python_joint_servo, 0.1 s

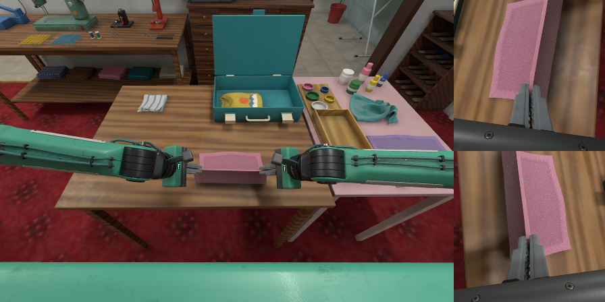R joints 75 58 -102 134 41 -43 -6, 465 -119 108, 41 53 -75, 88 1 48, 3. L joints 90 50 -118 133 35 -40 10, 468 95 109, 40 -52 -75, -88 -1 -47, 3. Torso joints 630. Base. Head 0 52. Camera 130 0 635, 62 0 -79, 0 -100 0
right.servo_j([1.310, 1.011, -1.776, 2.335, 0.711, -0.750, -0.109])
right.gripper.move(0.003)
left.servo_j([1.568, 0.878, -2.055, 2.320, 0.607, -0.694, 0.176])
left.gripper.move(0.003)
torso.move(0.630)
base.move(0.000, 0.000, 0.000)
head.move(0.001, 0.901)

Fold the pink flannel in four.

right.servo_j([1.420, 0.972, -1.811, 2.234, 1.061, -0.724, -0.260])
right.gripper.move(0.002)
left.servo_j([1.714, 0.815, -2.141, 2.218, 0.982, -0.581, 0.018])
left.gripper.move(0.001)
